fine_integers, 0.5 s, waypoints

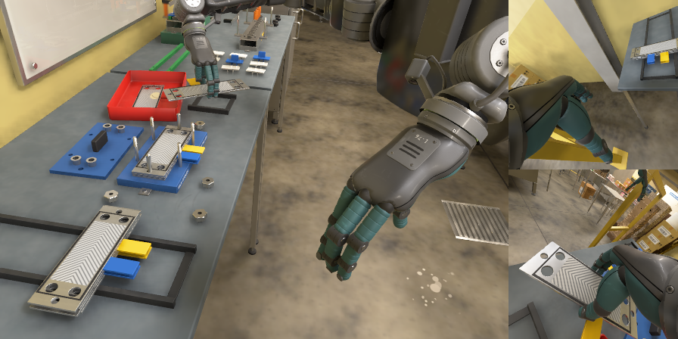R 344 -488 115, 0 2 -100, 16 99 1, 71, tips 15 5 124, 24 91 125, 7 91 125, -10 42 56. L 496 235 229, 0 0 -100, -100 0 0, 96, tips 15 12 123, 21 -106 124, 4 -106 125, -12 -107 122. Base. Camera 792 433 533, -46 -69 -56, -85 53 5
34437,-48816,11459,-2473,-31267,-238,7052,1473,549,12438,2365,9089,12527,662,9112,12541,-994,4225,5596,49620,23485,22910,22213,-22211,0,9600,1512,1200,12309,2107,-10567,12423,401,-10620,12530,-1250,-10690,12154,0,0,0

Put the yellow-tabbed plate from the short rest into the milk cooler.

39144,-45490,11474,-12325,-28973,-212,5556,1591,2912,12227,2277,7831,12529,641,7955,12446,-992,4229,5588,49620,23482,22906,22212,-22210,0,9600,1512,1200,12309,2107,-10567,12423,401,-10620,12530,-1250,-10690,12154,7,-3,-5
